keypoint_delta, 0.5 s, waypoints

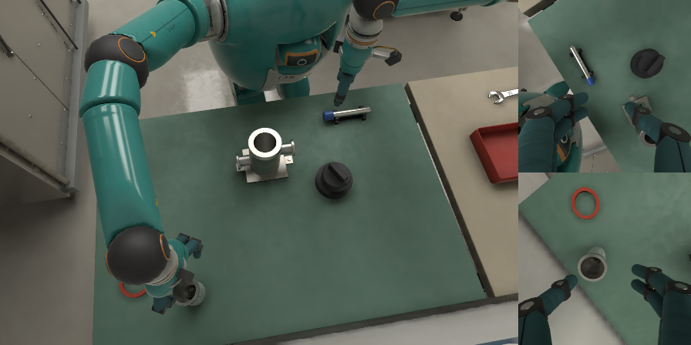R -153 657 69, 0 100 0, 34 0 94, 75, tips 0 -47 145, 12 45 147, -12 45 147. L 180 618 467, -1 100 0, -34 0 -94, 50, tips 0 37 146, 12 -31 147, -12 -31 147. Base. Camera 833, -1 92 39, 100 1 0

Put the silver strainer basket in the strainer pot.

R497519476507499492494500506t500499500i500502500m500502500 L503505505509501504492500495t500494499i500501500m500501500 B500500500
